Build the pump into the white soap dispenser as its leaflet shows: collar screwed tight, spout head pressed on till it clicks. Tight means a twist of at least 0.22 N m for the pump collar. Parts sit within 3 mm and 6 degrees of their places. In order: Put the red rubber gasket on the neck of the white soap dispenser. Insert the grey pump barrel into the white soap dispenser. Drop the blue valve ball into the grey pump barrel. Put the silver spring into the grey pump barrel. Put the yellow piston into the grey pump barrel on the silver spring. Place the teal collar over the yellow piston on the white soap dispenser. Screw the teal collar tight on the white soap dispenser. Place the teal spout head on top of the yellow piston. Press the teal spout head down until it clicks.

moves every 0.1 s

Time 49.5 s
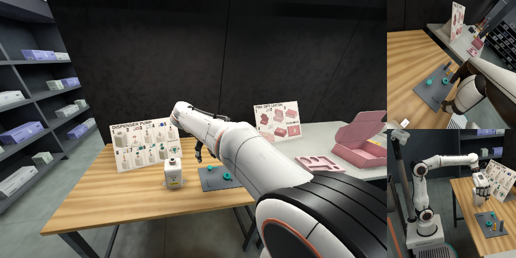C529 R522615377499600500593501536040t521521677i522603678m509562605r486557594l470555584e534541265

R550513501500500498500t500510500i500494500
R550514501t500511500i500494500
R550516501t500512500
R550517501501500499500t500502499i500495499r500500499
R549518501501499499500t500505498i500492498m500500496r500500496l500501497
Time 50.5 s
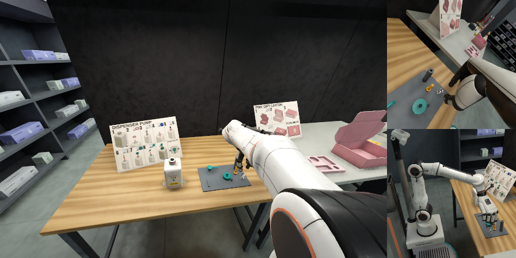C529 R570633378498600499593502538013t522541676i522589677m509562601r486557590l470556581e534540262

R509512500t500498501i499505501m500500503r500500503l500500502
R503507500m500500503r500500503l500500503
R501503500m499500502l500500501
Rr500500501
hold
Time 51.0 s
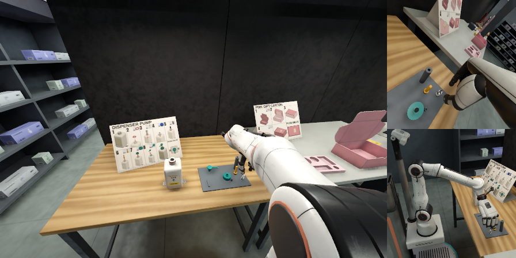C529 R574638378500600500593500538016t521539677i521593678m509561605r486557594l469556584e534540263

hold
hold
hold
R499500500
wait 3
R497508503
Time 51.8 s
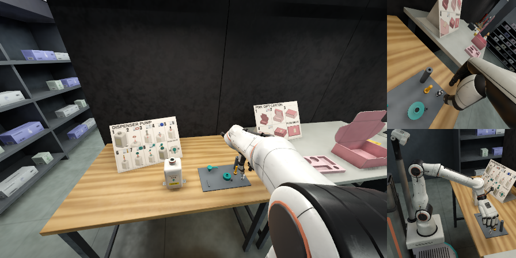C529 R573638378500600500593500538016t521539677i521593678m509561605r486557594l469556584e534540263

R495517506
R496522506
R498520503
R499516501
R499511500
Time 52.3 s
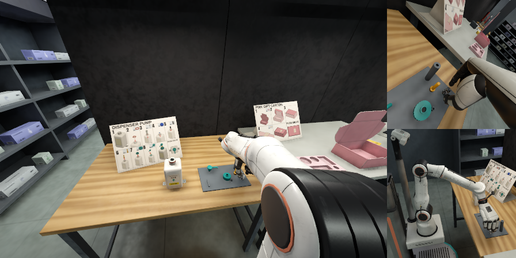C529 R572648380500600500593500538016t521539677i521593678m509561605r486557594l469556584e535541269

hold
hold
hold
hold
Rt500503500i500496500
Rt500509500i501491500
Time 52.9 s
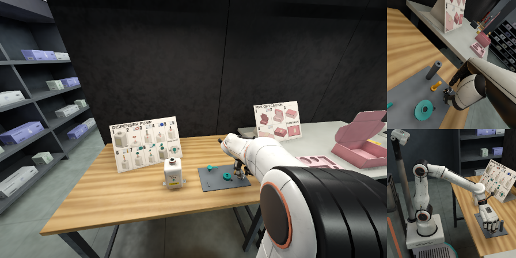C529 R572649380500600500593500538015t522540677i522592678m509561605r486557594l469556584e535541270

Rt500512500i501488500
Rt500503499i500496499
Rt500506498i501493498m500500498r500500498l501500498
Rt501512496i502488496m501499495r500500496l501501496
Rt501515496i502486496m501500495r500500496
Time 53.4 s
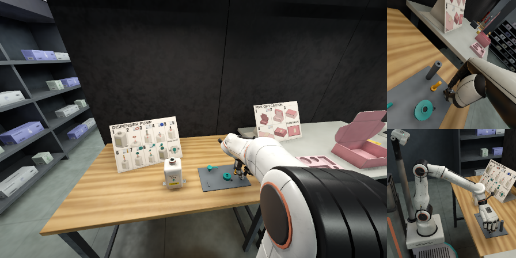C529 R572649380500600500593500538003t521548676i523583678m509561603r486557591l470556582e535541270

R500495499m500500495r500500496l501501496
R500488499m500500495r500500496l501501497
R500480500r500501496l501501497
R500477500m500500496r500501496l500501497
R500477499m500500496r500501496l500501497
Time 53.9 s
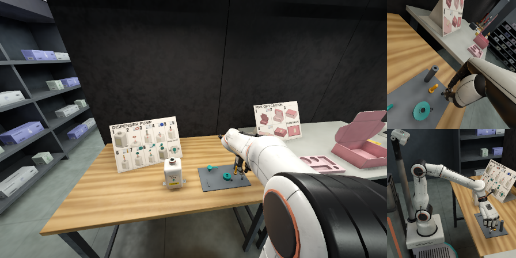C529 R572643381500600500593500538002t521549676i522582678m509561597r486557586l470558577e535541267

R500481499
R501489499t502514496m500500496r499501497l500501497
hold
R500500500m500501497r500502498
hold
